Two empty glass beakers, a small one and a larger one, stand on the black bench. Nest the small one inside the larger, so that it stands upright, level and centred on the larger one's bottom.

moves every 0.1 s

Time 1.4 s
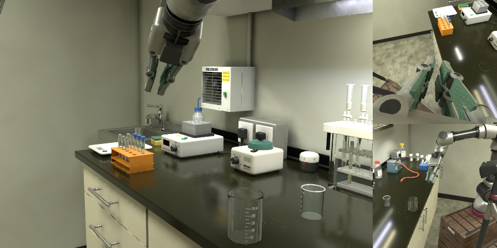C509 R489509437471566569595527514013

R555515499499509494500
R555515499499509495500
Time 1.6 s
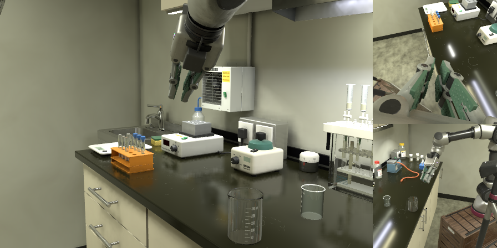C509 R497512437476567570596525510013

R555516499499509495500
R554518500499509495500
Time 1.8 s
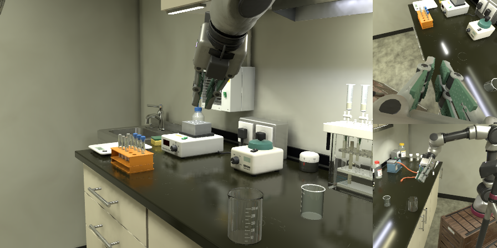C509 R512516436483568571598521503013

R553518500499509494500
R553520500499509494500
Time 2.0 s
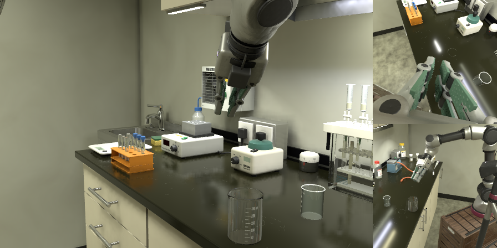C509 R523520436490569571598518497013

R553520500499509494500
R553522501499509495500
